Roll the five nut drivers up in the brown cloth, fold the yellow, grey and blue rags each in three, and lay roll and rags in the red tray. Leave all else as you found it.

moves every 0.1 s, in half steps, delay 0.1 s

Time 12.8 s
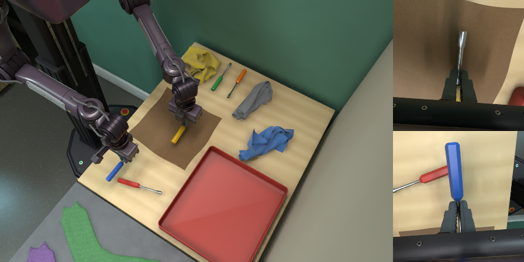C561 R446771373499600500416500554006e368700417 L496780413501600500587499451006e453700489

R520498500 L498522500498502500500
R518498500 L498522500
R514498500 L498518500500500500500
R510498502 L498510502
R504498502 L498504502
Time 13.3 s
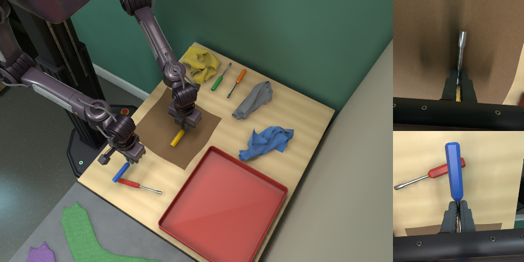C561 R451771372499600500416500554006e372701415 L496787413501600500585499447006e454699487

hold
hold
R500498502
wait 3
R500498502
hold
hold
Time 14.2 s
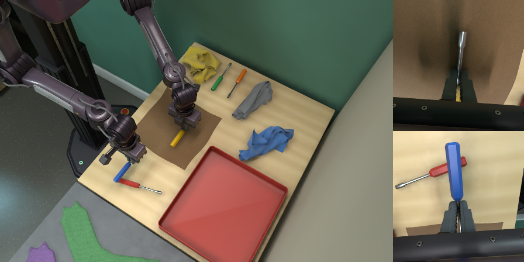C561 R452771372499600500416500554006e373701414 L496787413501600500585499447006e454699487

L500498502500500500510
hold
hold
hold
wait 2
R500500504 L498492502
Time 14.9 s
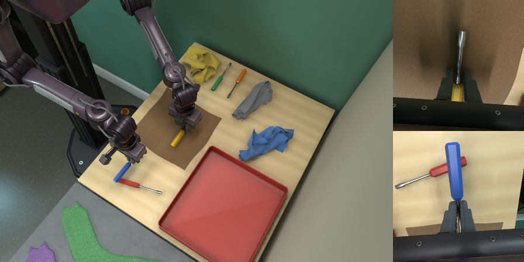C561 R452771372499600500416500554006e373701414 L496787413501600500585499447016e454699487

R502500504 L500482502
R504498506 L500472504
R508498510 L502464508
R512498516 L504464514
R516498522 L510466520502500500503
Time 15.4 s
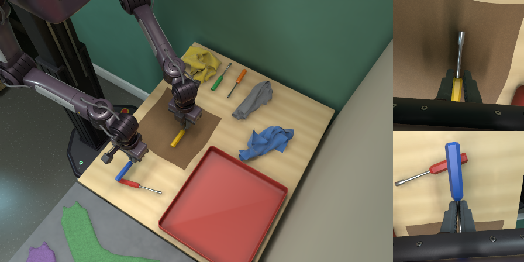C561 R453771374499600500416500554006e373701414 L496780413501600500585499447016e453700489

R524498530 L520468534504500498500
R532500536 L530468550504500498505
R540500542500498498500 L537470564504500498500
R544500546 L543472572506498498507
R546500550 L547476578506498498500
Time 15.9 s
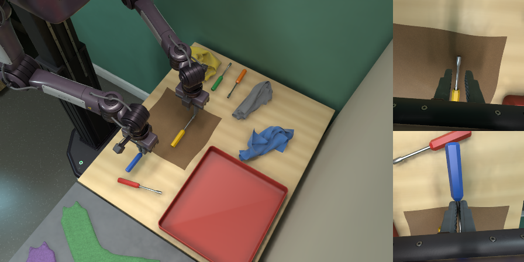C561 R462771383500600500415500553006e376701412 L504772426502600503585500447023e452701497

R544500546 L545482574504500498500
R526500530 L528490546502500498500
L508496516
hold
Re502500494 L498498498
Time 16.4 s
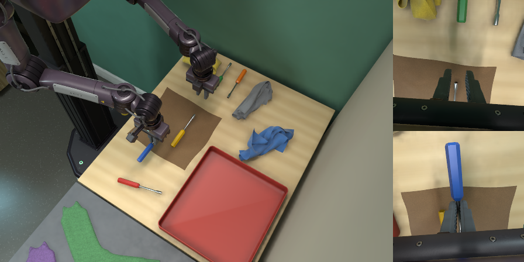C561 R469771391500600499415500553006e382702410 L512769438503600506585500448023e451702503

R510500512 L510498518502500498500
R528502530 L528496548504500498500
R542504546502500500500e536500492 L541498570504500498500
R546506552e542500492 L547504580504502498500
R546510554e546498500 L547508580504504496500
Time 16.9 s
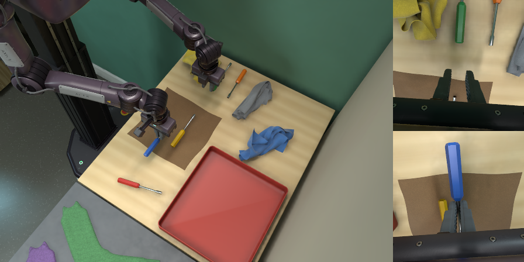C561 R476773398500600500415500553006e386702408 L519769449505600508585500447023e452701507

R548514554e552494506 L547512580504504496500
R546516552 L545516578506502498500
R540518548 L541518574506502498500
R532518538 L533518560504504496500
R524516528 L526518546504504496500
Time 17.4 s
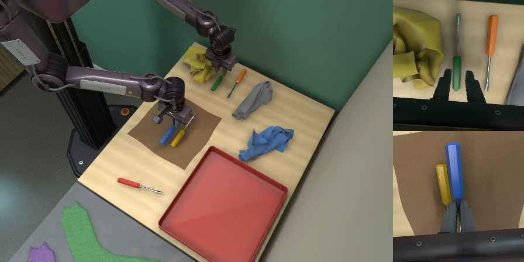C561 R488777412500600500415500553006e399700409 L532773470507599512583501445023e454701513

R514516518 L516518530
R504514508 L506518516502500498500
R498514502 L502520508
R498514502 L500520504
R500514502 L500520502
